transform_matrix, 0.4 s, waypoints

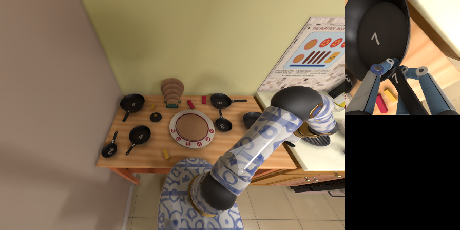R 344 -467 73, 30 -5 -95, -93 -25 -28, 5, tips 0 -17 150, -12 -6 123, 0 1 137. Base. Head 0 52. Camera 16 150 703, 62 0 -78, 0 -100 0
matrix: 0.220 -0.927 0.304 0.344 -0.968 -0.246 -0.049 -0.467 0.120 -0.284 -0.951 0.073; gripper: 0.005; thumb: 0.000 -0.017 0.150; index: -0.012 -0.006 0.123; middle: 0.000 0.001 0.137
base: 0.000 0.000 0.000
head: 0.000 0.901

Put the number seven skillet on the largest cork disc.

matrix: 0.348 -0.843 0.410 0.356 -0.917 -0.398 -0.041 -0.465 0.197 -0.362 -0.911 0.101; gripper: 0.009; thumb: 0.000 -0.001 0.144; index: -0.017 -0.009 0.118; middle: 0.012 -0.007 0.125
